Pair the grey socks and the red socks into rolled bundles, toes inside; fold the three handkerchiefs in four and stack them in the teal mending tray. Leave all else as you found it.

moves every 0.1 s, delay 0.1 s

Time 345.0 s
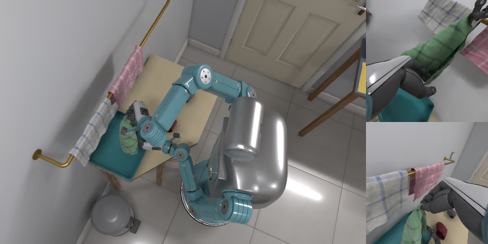C566 R472753362450585515508488599000t515541625i521551626m504546625e535719388 L480804368446511583584500555026t515474624i521432625m504433625e553838285

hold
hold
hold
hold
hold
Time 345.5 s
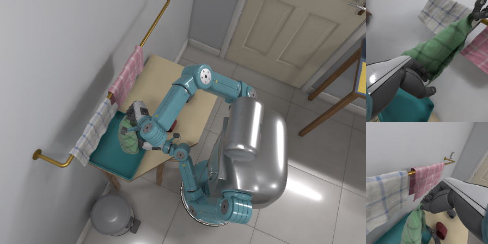C566 R472753362450585515508488599000t515541625i521551626m504546625e535719388 L480804368446511583584500555026t515474624i521432625m504433625e553838285

Lt500496500i500504500m500504500
hold
Lt500496500i500504500m500504500
Lt500496500i500504500m500504500
Li500504500m500504500
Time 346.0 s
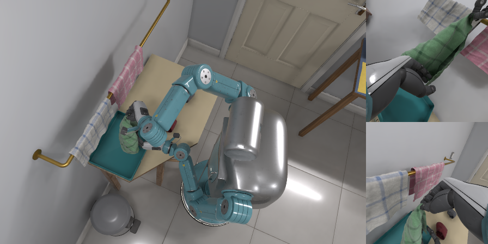C566 R472753362450585515508488599000t515541625i521551626m504546625e535719388 L480804368446511583584500555018t515470624i521437625m504437625e553838285

Lt500497500i500504500m500504500
Lt500496500i500504500m500505500
Li500504500m500505500
Lt500496500i500505500m500505500
Lt500496500i500505500m500505500
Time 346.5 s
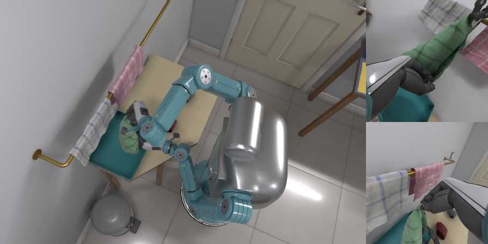C566 R472753362450585515508488599000t515541625i521551626m504546625e535719388 L480804368446511583584500555006t516465624i521443625m504444625e553838285

Lt500496500i500505500m500505500
Lt499496500i500505500m500505500
Lt499496500i500505500m500505500
Lt500495500i500506499m500504500
Lt500494500
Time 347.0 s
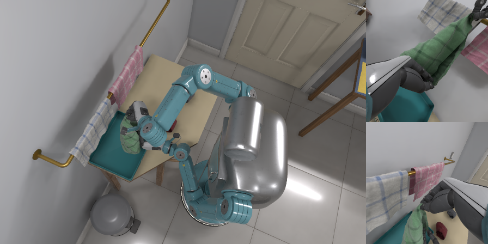C566 R472753362450585515508488599000t515541625i521551626m504546625e535719388 L480804368446511583584500555000t515461625i522448626m504451626e553838285

Lt500495499i499504499m500502499
Lt501492497i499506498m500503498
Lt501488496i499509497m501505498
Lt501485495i499510496m501506497
hold
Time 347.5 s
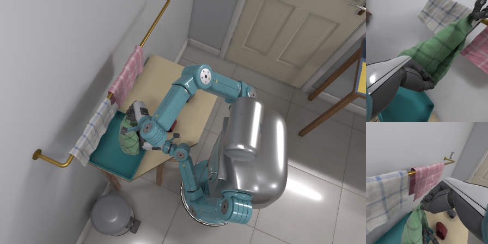C566 R472753362450585515508488599000t515541625i521551626m504546625e535719388 L480804368446511583584500555000t515461625i522450626m504452626e553838285

hold
Lt501486495
hold
hold
hold
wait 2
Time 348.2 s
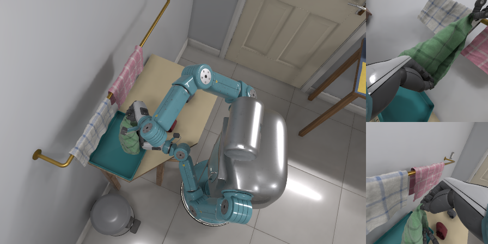C566 R472753362450585515508488599000t515541625i521551626m504546625e535719388 L480804368446511583584500555000t515461625i522449626m504452626e553838285

hold
hold
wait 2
R500501502501499499500 L504499498
R501502505501497499500 L507498495
R502502507501496499500 L509498493497501500500
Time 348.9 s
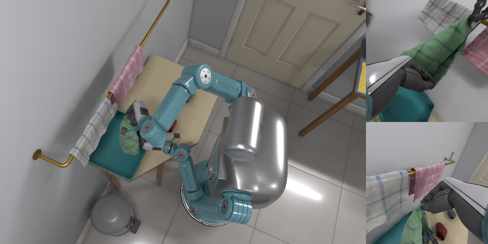C566 R472753362450586515507487599000t515541625i521551626m504546625e535719388 L481804367446511583584500555000t515461625i522449626m504452626e553838285

R502501507501495499500 L509497493495503501500
R502502507502495499500 L508497492494504501500
R502502508502494499500e506492511 L507496491493504501500
R502502509502494499500e508490512 L507495491493504501500
R503502510502494499500e508491512 L507495490492504501500
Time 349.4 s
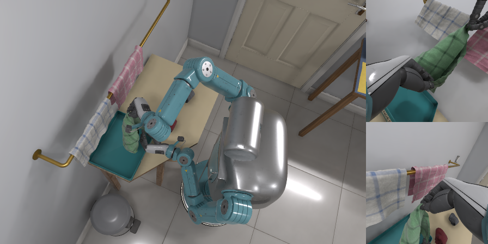C566 R473754366450586512497484599000t515541625i521551626m504546625e537717394 L485803363450518585586507550000t515461625i522449626m504452626e553838280

R504503510502494499500e508492513 L507495490492504502500
R504503510502494499500e508493513 L506495489491504502500
R504503510502493499500e507494515 L505494489491505501500
R504504511503493498500 L504494488491505501500
R504504512503493498500 L503494488491505501500
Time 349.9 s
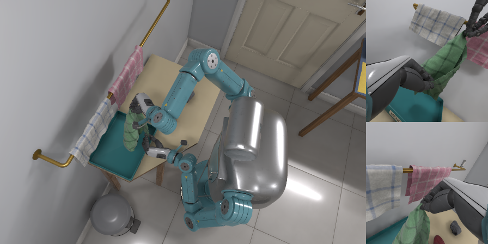C566 R475756371451586510485481597000t515541625i521551626m504546625e541713401 L489800357456530585590516541000t515461625i522449626m504452626e548837272

R505504512503493498500 L502494488490505502500
R506504512502493499500 L501493488490506502500
R506504512502493499500 L500492488490506501500e480487482
R506504512502493499500 L499491488490505501500e479485484
R506505512503493499500 L498491488489505502500
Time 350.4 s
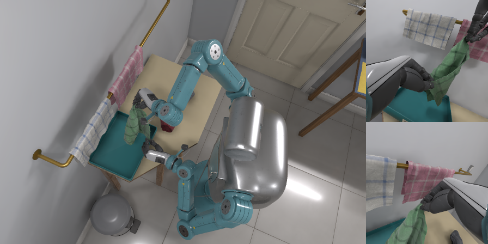C566 R478758377452587507472477593000t515541625i521551626m504546625e544712411 L490797351463543582593525528000t515461625i522449626m504452626e540832264

R507505511503492498500 L497491489489506502500
R507505510503492498500 L496490490489506501500
R507505510503492498500 L495489490490506501500
R507505510502493499500 L495489491490506501500
R508505510502493499500 L494489492490505502500
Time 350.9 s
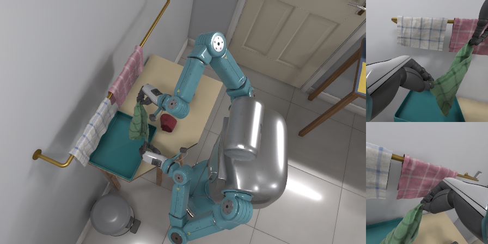C566 R482761383453588505459473587000t514541625i521551626m504546625e548712420 L488793345470558576594532513000t515461625i522449626m504452626e529823257

R508505510503493499500 L494488493489505502500
R508505509503492498500 L493487493489506501500
R508505508503493498500 L492487494490506501500
R508505506502493499500 L492487496490505502500
R508505505502493499500 L492486497490505502500
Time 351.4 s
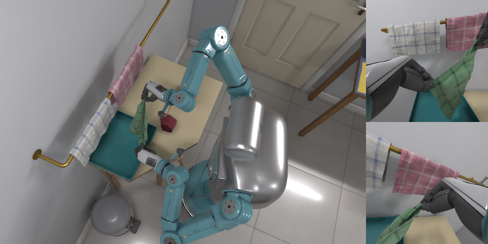C566 R486763387455589503447470579000t514541625i521551626m503547626e552714429 L485787341475570567593536497000t515460625i522450626m504452626e520812253

R508505506502493499500 L491485498491505501500
R508505505503493498500 L491485499491505501500
R508505504502494499500 L492486500491505501500
R508505503502494499500 L492486501491505502500e487477502
R508504502502494499500 L492486502492504502500e487477503
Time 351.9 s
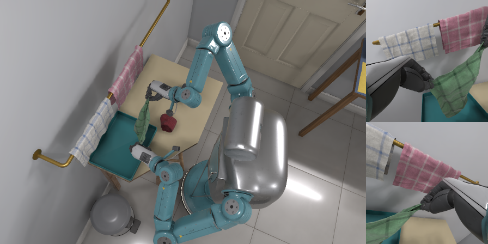C566 R490766390456590501437468571000t514541625i521551626m503547626e556716436 L480779340478580556591537482000t515460625i522450626m504452626e512801254

R507504502502494499500 L492486502492504501500
R506504501502495499500 L493486503493504501500
R506504501502495499500 L493486504493504501500
R507503500502495499500 L493487504494503501500
R506503500501496499500 L494488504495503501500
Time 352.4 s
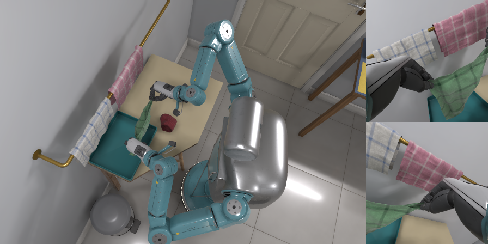C566 R494768390457591501430467563000t514541625i521551626m503547626e559718440 L476772341480587546588536470000t515460625i522450626m504452626e506790257

L496492503497502501500
hold
hold
R500500500 L500500499500500500500
hold
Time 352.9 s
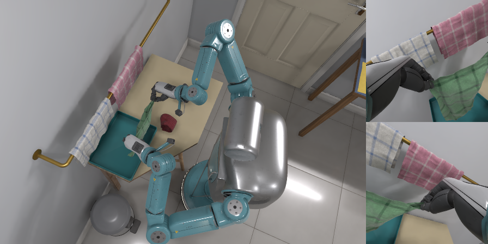C566 R495769390458591500428467561000t514541625i521551626m503547626e560718441 L475770342480588543587536467000t515460625i522450626m504452626e504786259

L500500500
hold
hold
hold
hold
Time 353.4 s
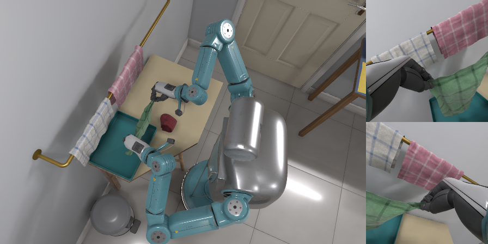C566 R495769390458591500428467561000t514541625i521551626m503547626e560718441 L475770342480588543587536467000t515460625i522450626m504452626e505786259

hold
hold
hold
hold
hold
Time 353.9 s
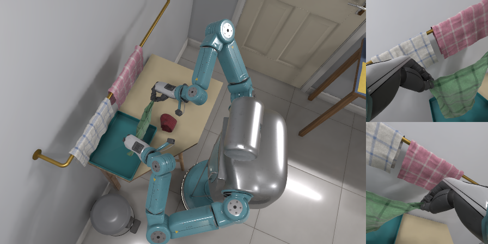C566 R495769390458591500428467561000t514541625i521551626m503547626e560718441 L475770342480588543587536467000t515460625i522450626m504452626e504786259

hold
hold
R500501501497501501500 L500501500
R499502501494502503500 L499501500
R499502502492503504500 L499501501
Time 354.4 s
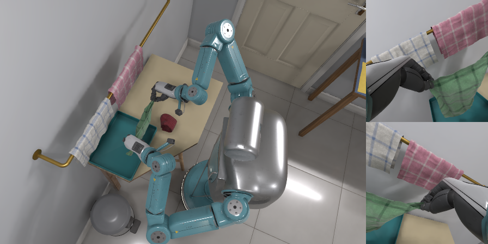C566 R495769390457590498429468563000t514541625i521551626m503547626e560719442 L475770342480588543587536467000t515460625i522450626m504452626e505786259

R499502502491504504500 L498501501
R499502502491504504500 L498501501
R499502502491504503500 L498502501
R499503502490504503500
R498503502489504504500 L499502501
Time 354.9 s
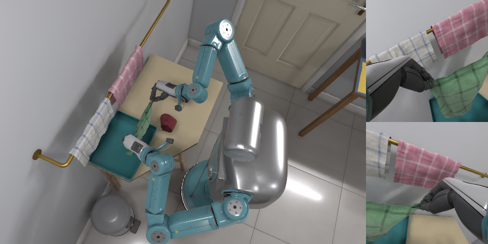C566 R494770391450586487436474572000t514541625i521551626m503547626e560722445 L474771343480588543587536467000t515460625i522450626m504452626e505786259

R498502502489504504500 L498502501
R499502502489504503500 L498502501
R499503502489504503500 L498501501
R498503502488504503500e503507507 L498501501
R498503503488504503500 L497502501
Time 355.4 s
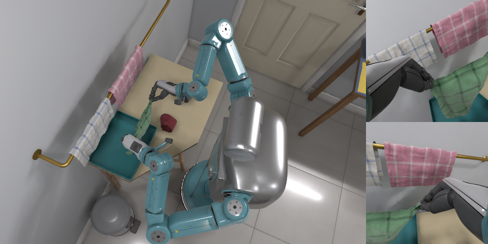C566 R493771391443578474443485581000t514541625i521551626m503547626e561727449 L473772343480588543587536467000t515460625i522450626m504452626e505787259

R498503503488505503500 L497502501
R499504502487505502500 L497502501
R498503502487504502500 L497502501
R498503502487504502500 L498502501
R498503502486504502500 L498502502
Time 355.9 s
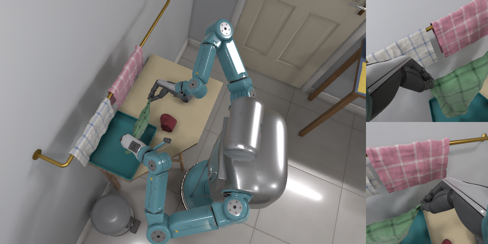C566 R492772392437568462450502587000t515541625i521551626m503547626e562732454 L472773344480588543587536467000t515460625i522450626m504452626e505787259

R498504502486505502500 L497502502
R498504502486505501500e505508507 L497502501
R498504502486504501500 L498502501
R498503502486504501500e502519509 L498502501
R498503501486504500500e495534511 L497502502
